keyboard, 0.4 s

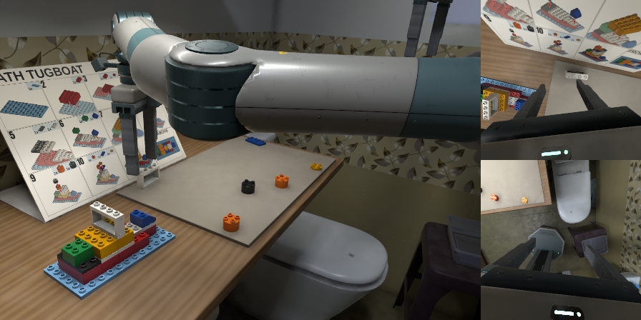R 470 63 955, 0 100 0, 73 0 68, 128. L -193 298 703, 1 100 0, 18 0 98, 80. Camera 385, 2 38 93, 100 -5 0

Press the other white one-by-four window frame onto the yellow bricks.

L> d1 f6 w27 i1 e9
